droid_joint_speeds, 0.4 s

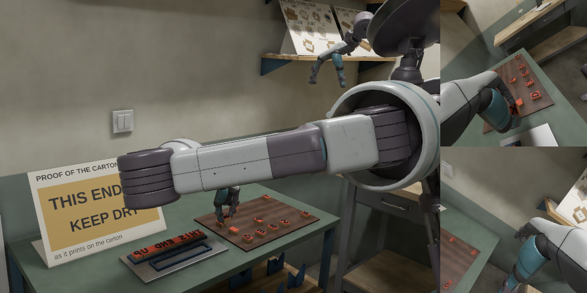R joints 21 116 18 121 100 -63 40, 561 -386 1368, 0 0 -100, 100 0 0, 119, tips 21 -14 152, 30 130 154, 6 130 155. L joints 90 58 -90 114 96 -49 -37, 568 141 923, 0 1 -100, -10 100 1, 15, tips 22 -34 153, 23 -83 154, 9 -55 80. Torso joints 514. Base. Camera -314 978 1500, 72 -65 -26, -66 -75 4

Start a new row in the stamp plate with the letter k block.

[0.00, 0.00, 0.00, 0.00, 0.00, 0.00, 0.00, 0.00, 0.000, 0.000, 0.000, 0.000, 0.000, 0.000, 0.000, 0.000, 0.000, -0.38, 0.31, 0.31, 0.36, -1.29, 0.09, 1.94, 1.00, 0.000, 0.000, 0.000, 0.000, 0.000, 0.000, 0.000, 0.000, 0.000, 0.000, 0.000, 0.000, 0.000]
